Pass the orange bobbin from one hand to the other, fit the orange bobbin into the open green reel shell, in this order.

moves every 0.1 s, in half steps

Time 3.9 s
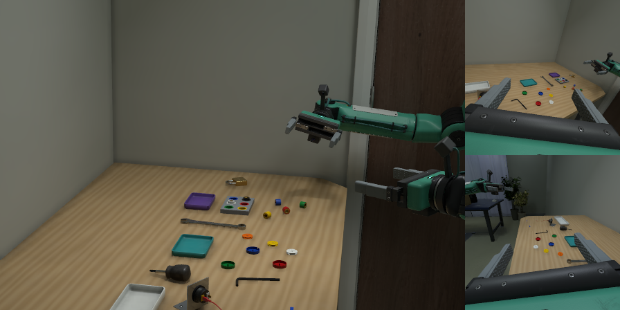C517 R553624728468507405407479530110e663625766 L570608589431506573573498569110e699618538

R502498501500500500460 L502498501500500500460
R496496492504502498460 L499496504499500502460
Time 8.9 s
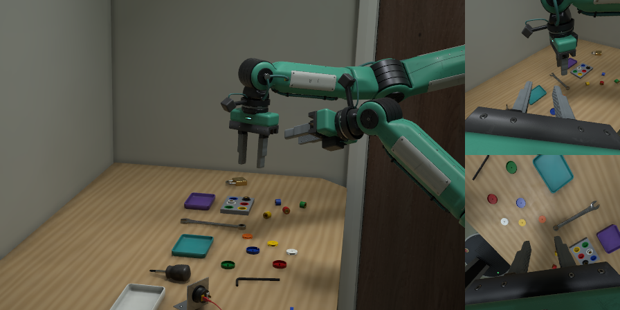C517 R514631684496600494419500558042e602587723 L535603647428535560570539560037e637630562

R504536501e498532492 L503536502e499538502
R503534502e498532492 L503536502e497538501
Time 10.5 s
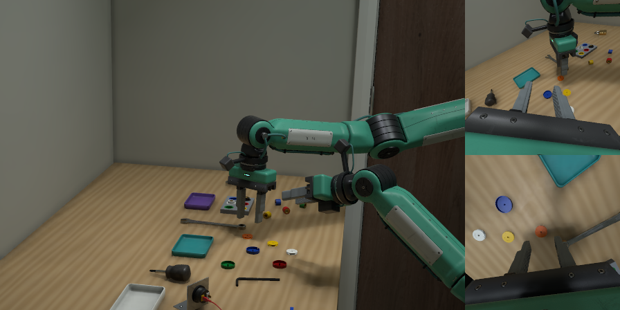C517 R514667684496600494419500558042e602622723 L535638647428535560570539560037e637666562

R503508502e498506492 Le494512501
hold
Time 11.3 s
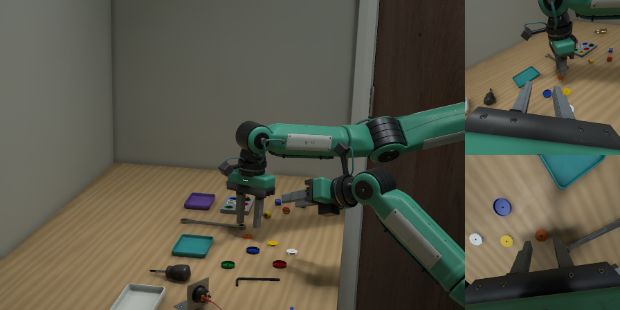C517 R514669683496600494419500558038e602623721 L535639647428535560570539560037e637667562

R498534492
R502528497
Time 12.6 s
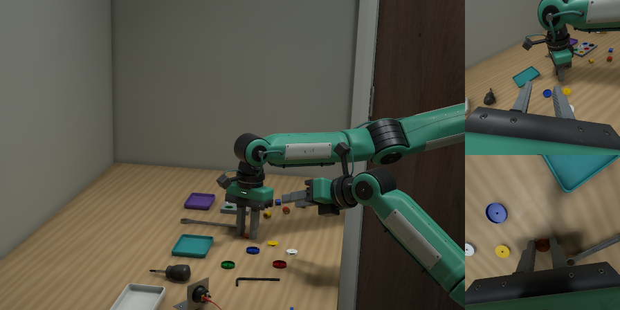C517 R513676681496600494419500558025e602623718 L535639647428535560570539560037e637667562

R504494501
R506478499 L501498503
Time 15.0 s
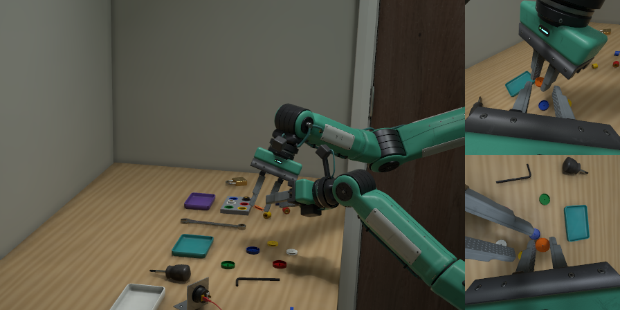C517 R518650661464589474407466515025e605633733 L527644658428535560570539560037e631667573

R502498501480548487500
R502498501475564483500 L498498503
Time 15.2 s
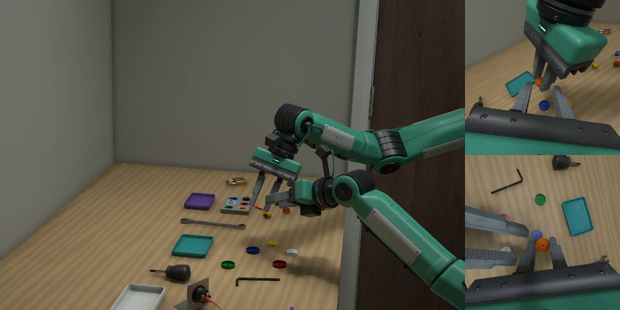C517 R518650661463589473411474537025e605634732 L527644658428535560570539560037e631667573

R502498501472570481500e505518474 L497498505
R503498499473566482500 L496500507
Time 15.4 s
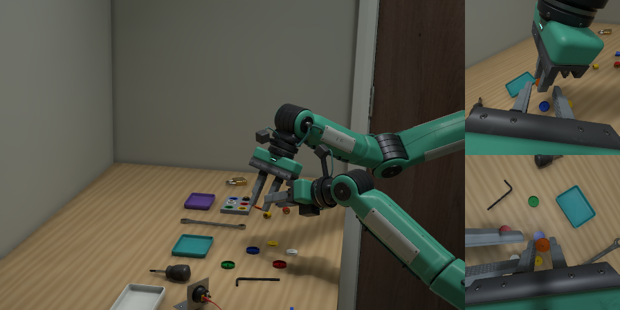C517 R518650661463589473422487561025e606636730 L526644658428535560570539560037e630667573

R503498499478556483500 L494502508
R502498501487532491500 L491504511
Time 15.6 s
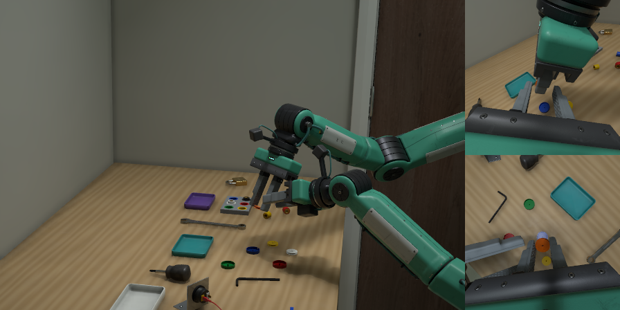C517 R518650661464589473434496575025e607637728 L525644659428535560570539560037e630667574

L489504512
R502498501500502500500 L488506514
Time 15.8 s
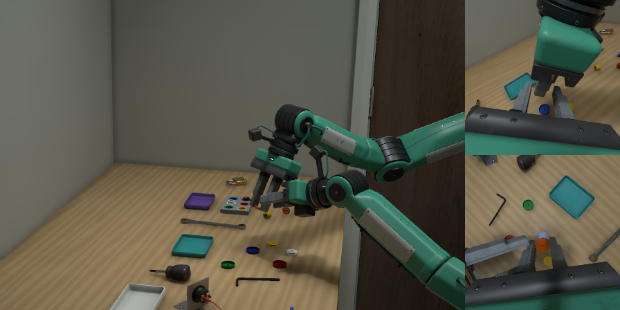C517 R518650661463589473436496576025e607638728 L524645661428535560570539560037e629667575

L488506514
L486506514
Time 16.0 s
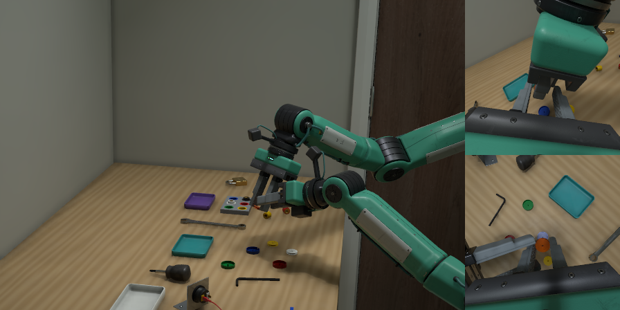C517 R518650661463589474436496577025e607638728 L522646662428535560570539560037e628666577

L483506515
L488504514
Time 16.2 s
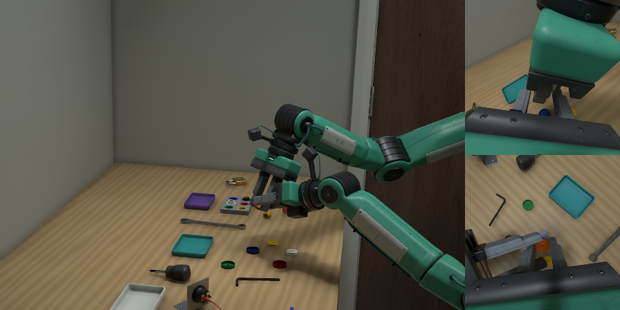C517 R518650661463589474436496577025e607638728 L520647664428535560570539560037e627666578

L494502508
L498500503
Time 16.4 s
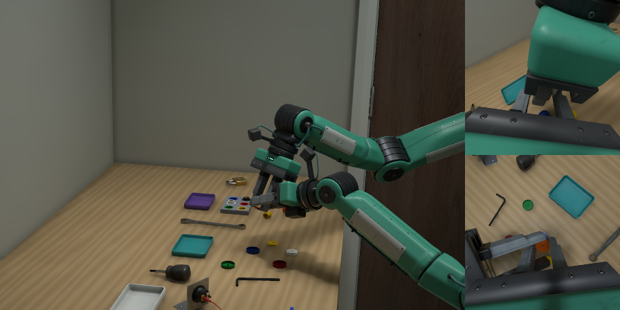C517 R518650661463589474436496576025e607638728 L519647664428535560570539560037e627666579

hold
hold
L503498499500500500481
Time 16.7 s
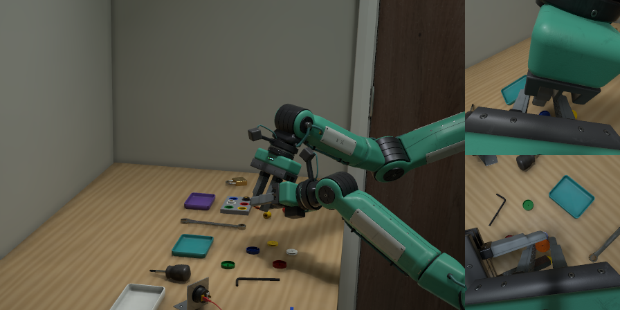C517 R518650661463589474436496576025e607638728 L519647664428535560570539560037e627666580

hold
hold
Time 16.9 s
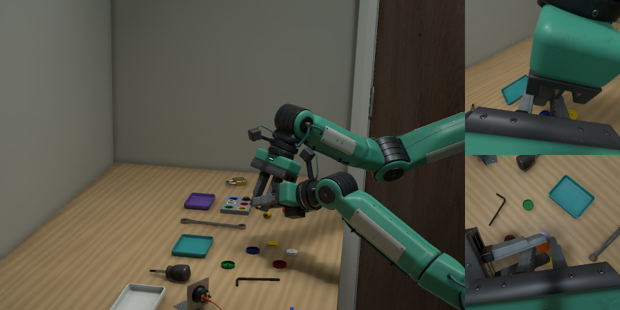C517 R518650661463589474436496576025e607638728 L519647664428535560570539560025e627666579

L503498502
hold
hold
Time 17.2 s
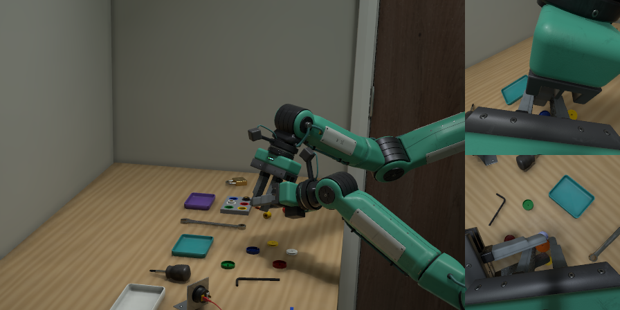C517 R518650661463589474436496576025e607638728 L519647664428535560570539560025e627666579

R503498499500500500511 L503498502500500500490
hold
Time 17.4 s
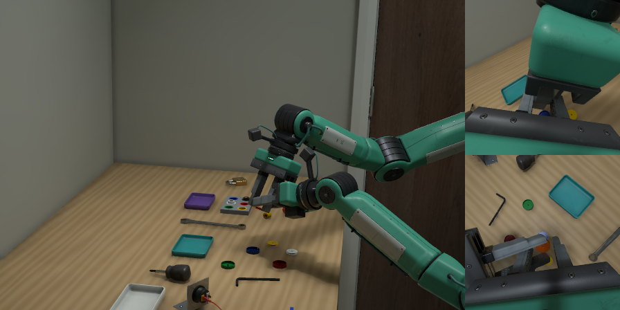C517 R518650661463589474436496576036e607638728 L519647664428535560570539560025e627666580

hold
L502498501
R507484504
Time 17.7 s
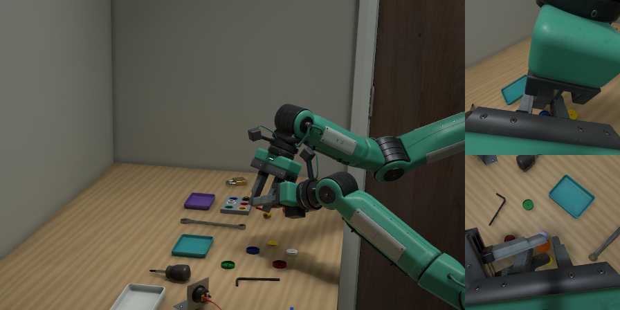C517 R518650661463589474436496576036e607638728 L519647664428535560570539560025e627666580

R517464511
R524444521 L500500493
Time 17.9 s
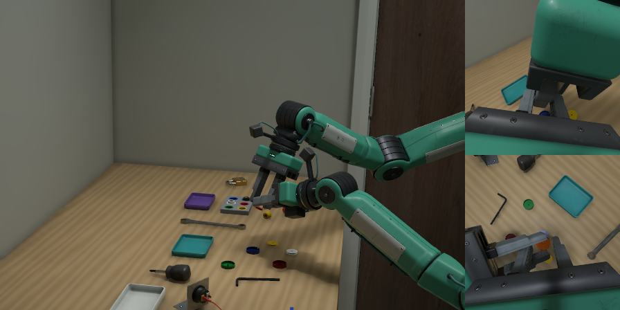C517 R519648662463589474436496576036e606637729 L519647664428535560570539560025e627666580

R529434532e497490519 L496504481502500497500
R524442535e496488521 L486510460506500492500
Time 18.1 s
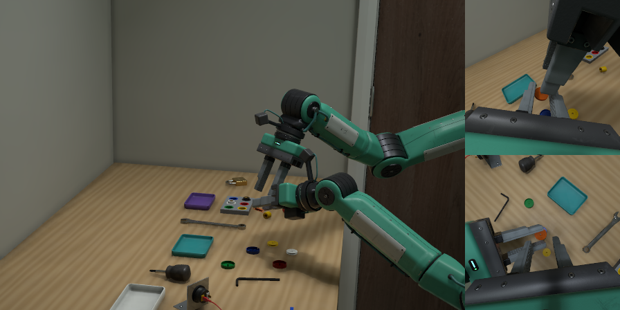C517 R523640666463589474436496577036e606636731 L519648662429536560570538561025e627665578

R516462530e497486527 L477520437508498488500
R508482520e496486521 L473526422512498486500
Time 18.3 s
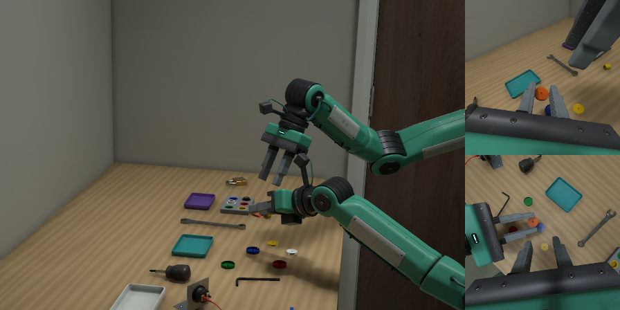C517 R524636669463589474436496576036e606635734 L516650656430537561571533562025e627664575

R504492508 L472532419515500481500
L474536420516500479500
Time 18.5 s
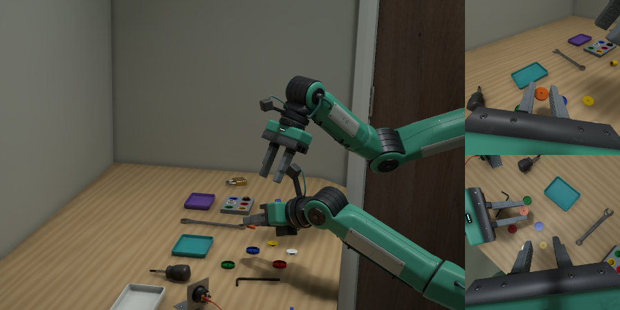C517 R525635670463589474436496576036e606634736 L513654647432538563573524564025e628663571

L475540426517498475500
L481542439517498475500
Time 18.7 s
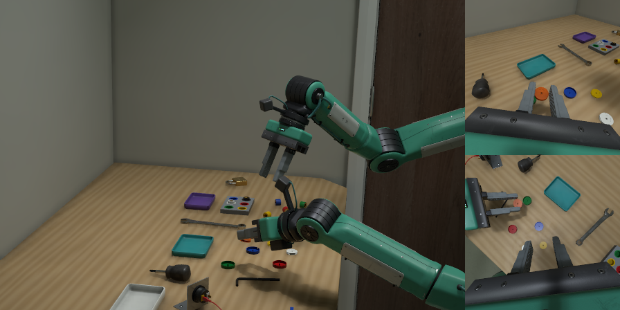C517 R525635670463589474436496576036e606634736 L510659639436540565575514565025e628662568

L487538458516498479500
L494532477510498485500
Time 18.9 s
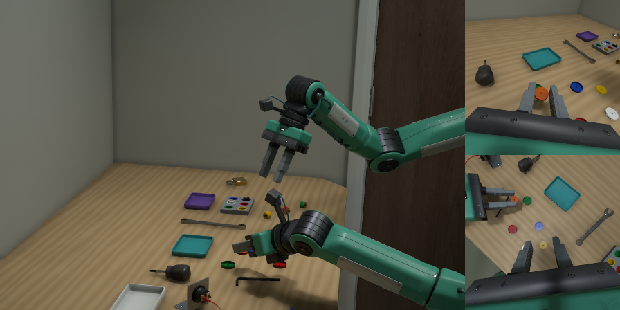C517 R524635670463589474436496576036e606634736 L508663634439541567575503566025e628662567

L498526489
L501516496
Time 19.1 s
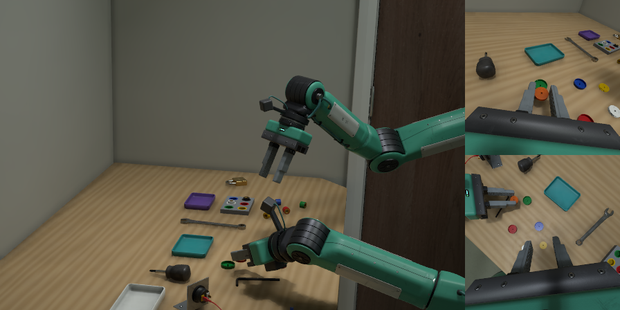C517 R525635670463589474436496576036e606634736 L507666632440542568575500566025e628662568

hold
hold
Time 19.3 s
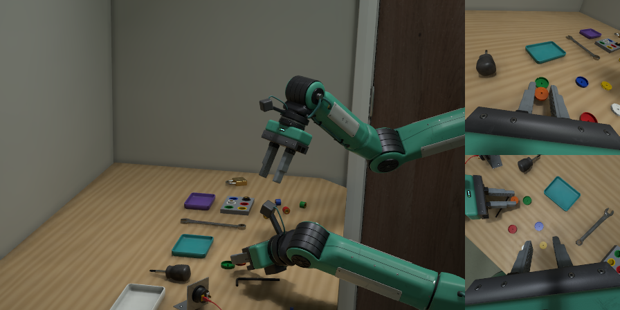C517 R525635670463589474436496576036e606634736 L507668632440542568575500567025e628662568

hold
L496498509
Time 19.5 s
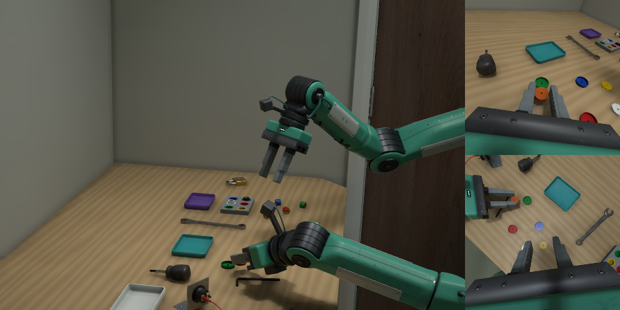C517 R525635670463589474436496576036e606634736 L507668632440542568575500567025e628662568

L489500517
L483502525
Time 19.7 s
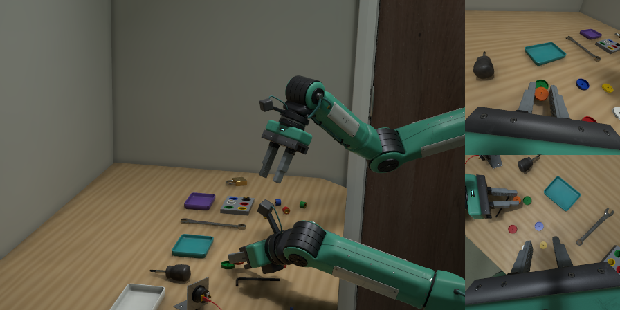C517 R525635670463589474436496576036e606634736 L505668634440542568575500566025e627662569

L481504526
L481504526
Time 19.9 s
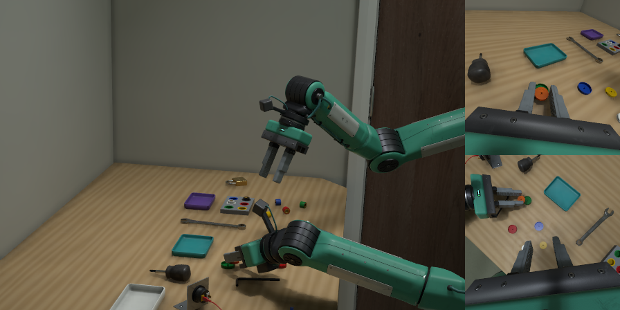C517 R524635670463589474436496576036e606634736 L503669637440543568575500566025e625661572

L484504523
L491506513
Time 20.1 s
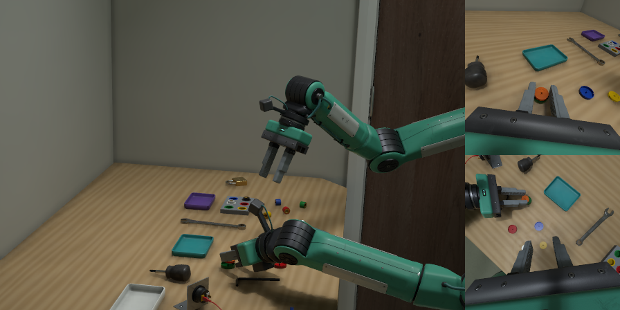C517 R524635670463589474436496576036e606634736 L501669639440542568575500566025e623660575

L497506508
L501502503
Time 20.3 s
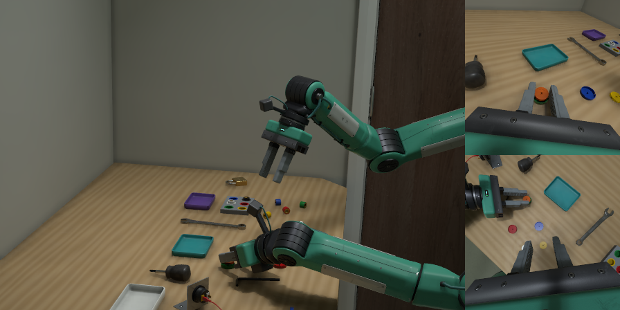C517 R525635670463589474436496576036e606634736 L501670640440542568575500566025e623660576

hold
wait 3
L502500501
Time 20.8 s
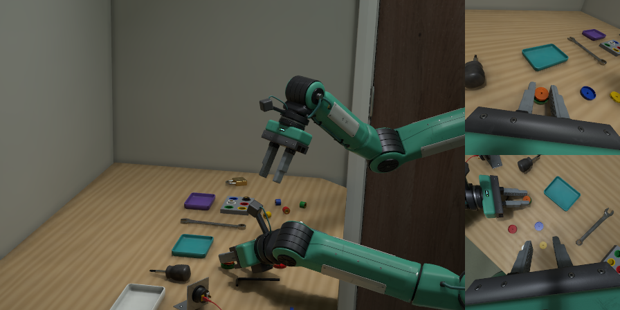C517 R525635670463589474436496576036e606634736 L501670639440542568575500566025e623660576

L502502501
hold
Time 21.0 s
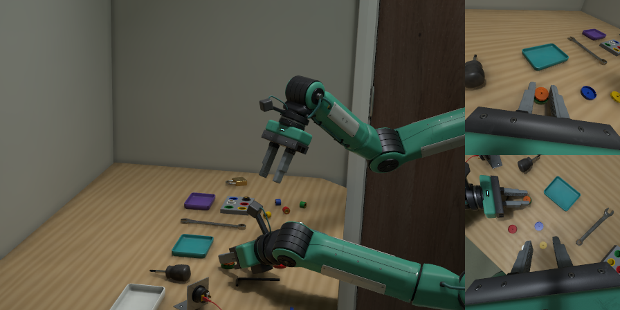C517 R525635670463589474436496576036e606634736 L501671640440542568575500566025e623660576

L503500499
L503500499
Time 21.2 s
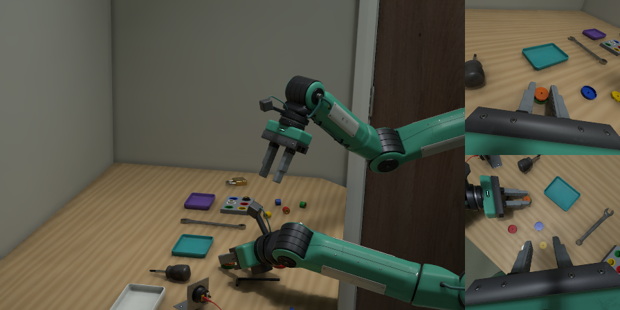C517 R524635670463589474436496576036e606634736 L501671639440542568575500566025e623660576

L503500499
L502500501
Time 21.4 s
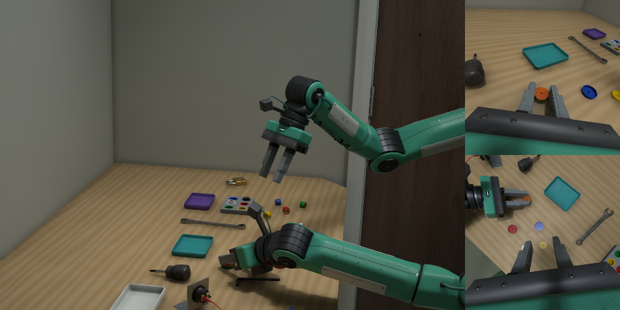C517 R525635670463589474436496576036e606634736 L501671639440542568575500566025e623660576

L502502501
hold
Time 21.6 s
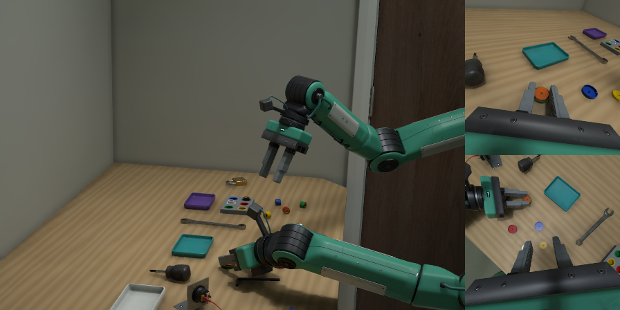C517 R525635670463589474436496576036e606634736 L501672639440542568575500566025e623660576

hold
hold
L502498501500500500514
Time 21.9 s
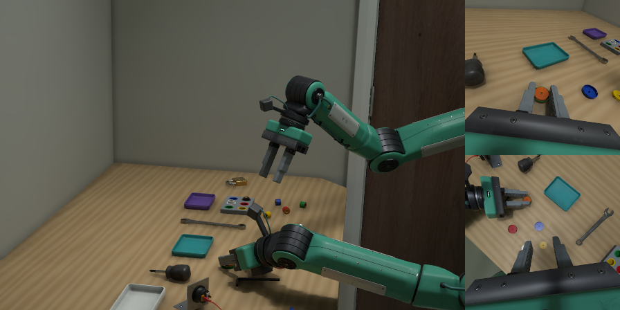C517 R525635670463589474436496576036e606634736 L501672639440542568575500566025e623660576

hold
hold
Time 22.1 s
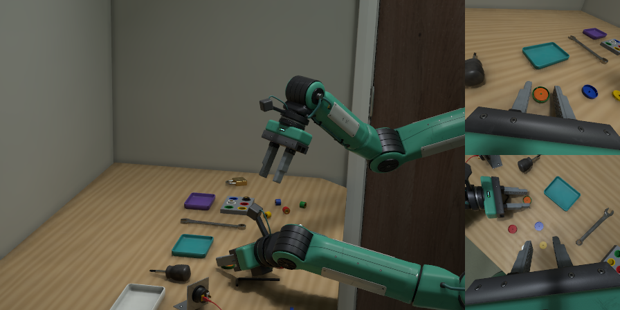C517 R525635670463589474436496576036e606634736 L501672639440542568575500566039e623660576

hold
L504492501
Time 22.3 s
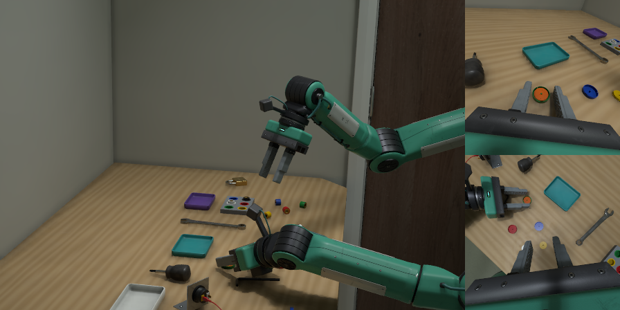C517 R524635670463589474436496576036e606634736 L500672639440542568575500566039e623660576

L506476499
L506460494499500497500e492490497
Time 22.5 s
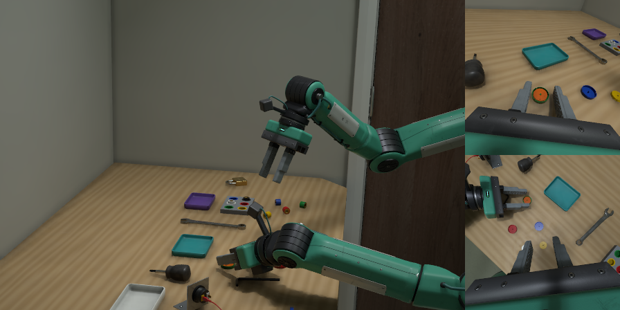C517 R524635670463589474436496576036e606634736 L501671639440542568575500566039e623660575

L514448486497500486500
L525442476496500473500
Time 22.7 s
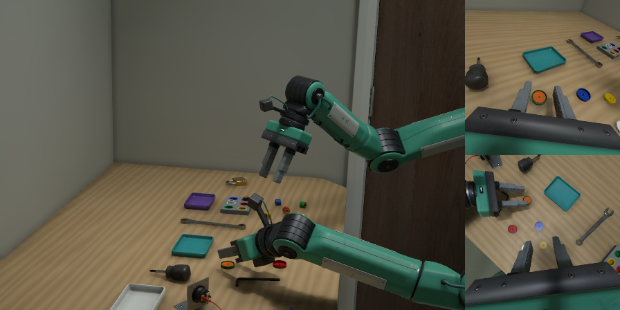C517 R524635670463589474436496576036e605634736 L502665638442546567575497567039e622658574

L537444467496500466500
L542454463494502465500
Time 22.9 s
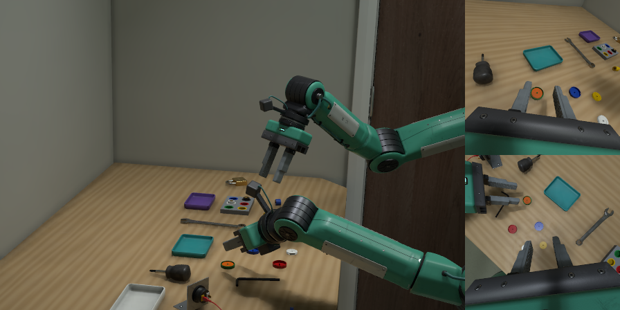C517 R524635670463589474436496576036e605634736 L504660635446551567574491567039e620654569

L535466468495502475500
L524476478497500483500
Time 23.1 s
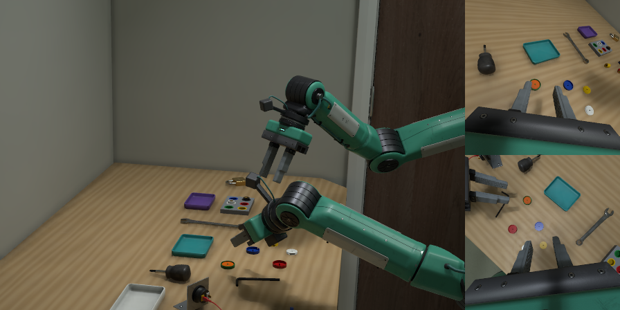C517 R525635670463589474436496576036e605634736 L509655630454560566573483567039e620650566

L515490488
hold
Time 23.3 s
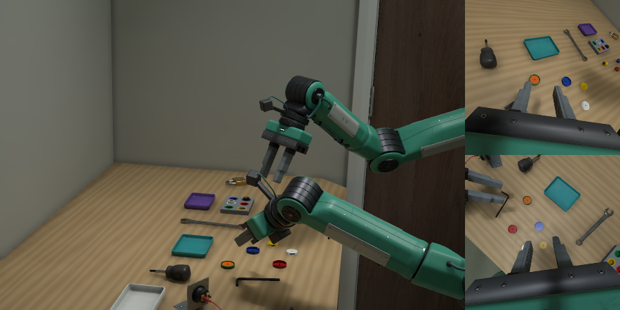C517 R525635670463589474436496576036e605634736 L511655629456562565572481567039e620649564

hold
hold
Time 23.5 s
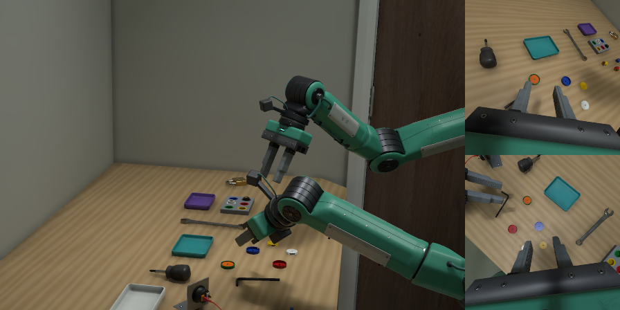C517 R525635670463589474436496576036e605634736 L511655629456562565572481567039e620649564

hold
hold
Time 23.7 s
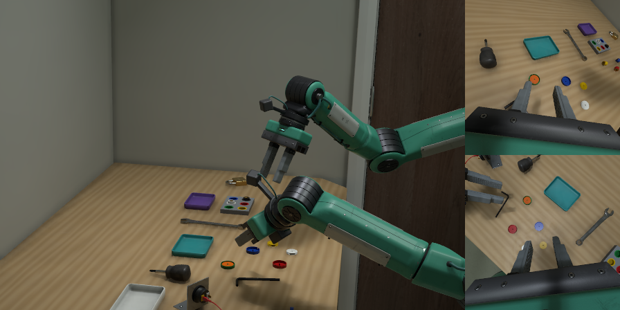C517 R525635670463589474436496576036e605634736 L511655629456562565572481567039e620649564

L502496501
hold
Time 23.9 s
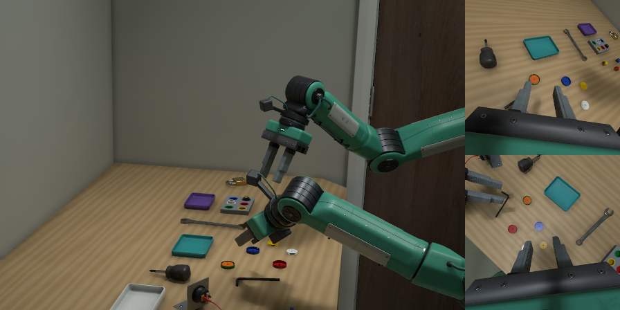C517 R525635670463589474436496576036e605634736 L511654629456562565572481567039e620649564

hold
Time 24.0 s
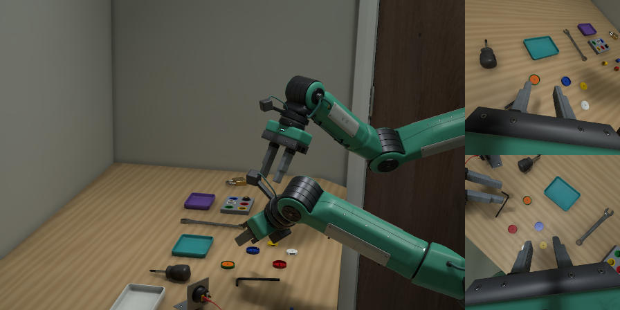C517 R525635670463589474436496576036e605634736 L511654629456562565572481567039e620649564

hold
hold
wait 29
done
